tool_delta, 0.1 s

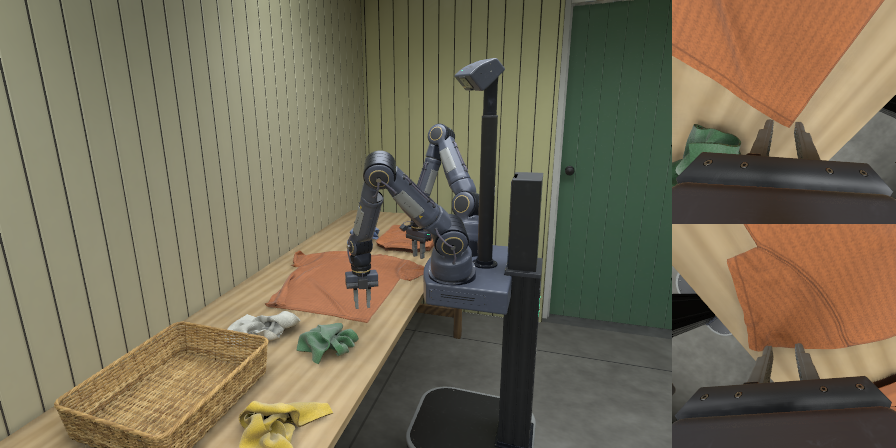R 331 745 2029, 1 100 0, -62 0 79, 31. L 56 751 1566, 0 100 0, 100 0 8, 30. Base. Camera 1612, -1 28 96, 100 5 0

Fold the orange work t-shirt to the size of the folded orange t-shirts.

R503483499501501480500 L499499500500500519500 B500500500
